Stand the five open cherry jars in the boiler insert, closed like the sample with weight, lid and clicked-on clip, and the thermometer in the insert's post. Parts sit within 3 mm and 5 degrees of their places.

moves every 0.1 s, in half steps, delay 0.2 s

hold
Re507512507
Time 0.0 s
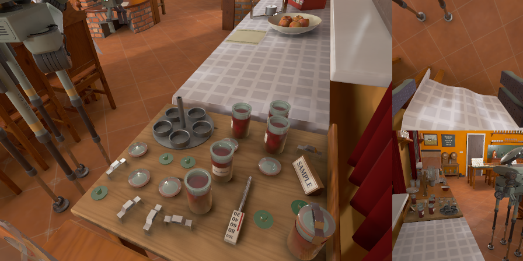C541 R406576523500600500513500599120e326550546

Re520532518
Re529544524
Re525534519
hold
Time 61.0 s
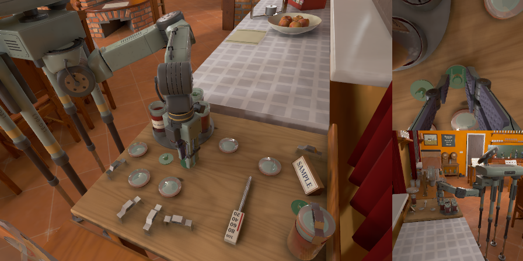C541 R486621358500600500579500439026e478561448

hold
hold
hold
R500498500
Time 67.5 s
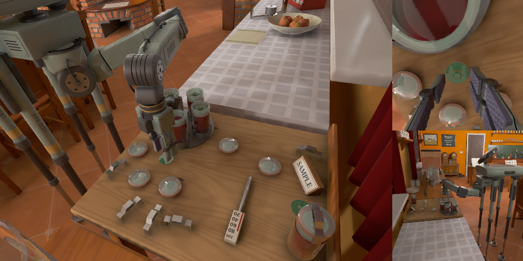C541 R470618362500600500579500439040e476559452

R501512502
R500508500
R500506500
R500502500
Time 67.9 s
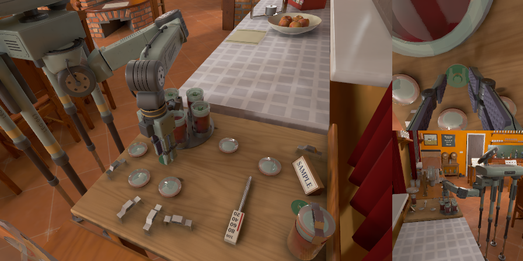C541 R470621362500600500579500439027e477561452

hold
R500498500500500500483
hold
R500500500
hold
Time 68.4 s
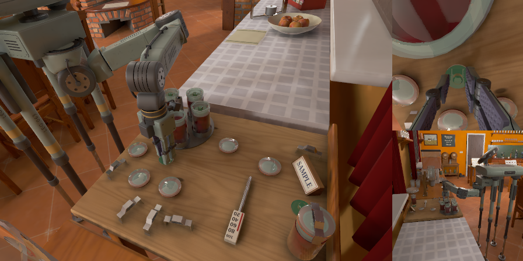C541 R470621362500600500579500439023e477561452

hold
hold
R500498500
R500486500
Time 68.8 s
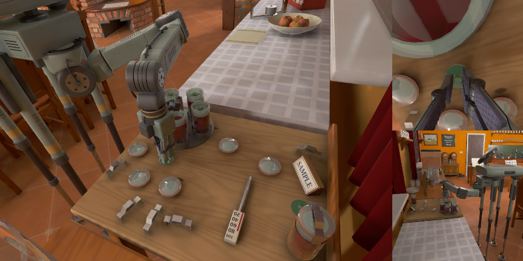C541 R470621362500600500579500439014e477561452

R500470500
R500442500e491470501
R500418500e487458499
R499406508502502499500e484458501
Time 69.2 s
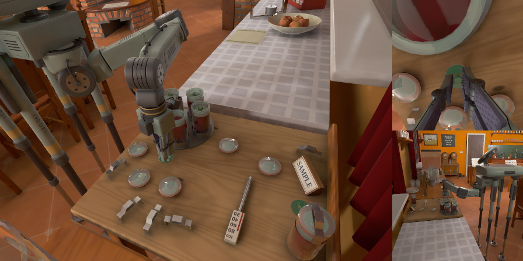C541 R470616362500600500579500439014e476558452

R498402518500506500500e481462511
R493408539500514500500e476474529
R489412564500522500500e472486547
R484432585501528502500e469506563
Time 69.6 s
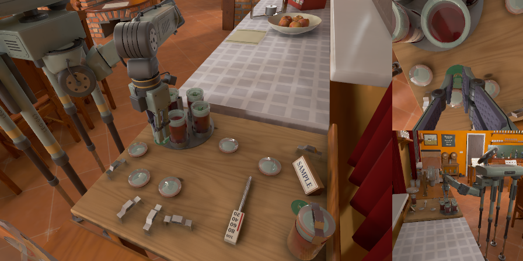C541 R469596365500600499577499436014e471550455

R484456596503532500500e466518573
R484496599503534500500e452520588
R485528591501530502500e440516588
R489538564501522502500e446510569
